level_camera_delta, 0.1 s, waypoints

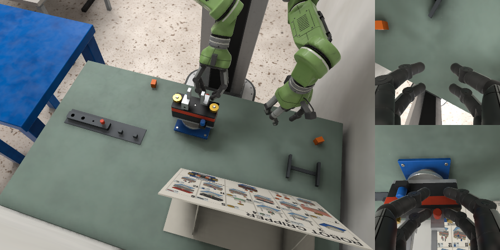R 64 688 494, -16 83 -53, 96 0 -29, 19, tips 19 -18 146, 18 17 146, -18 17 146, -18 -17 146. L 287 694 415, 0 100 0, -96 0 -26, 38, tips 18 27 147, 18 -27 146, -18 -27 147, -18 27 147. Base. Camera 1603, 0 88 48, 100 1 0

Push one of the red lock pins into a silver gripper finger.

R501500502503500500503t500499500i500502501m500502501r500498500 L501500500500500500499t500500499i500500500m500500500r500500500 B500500500
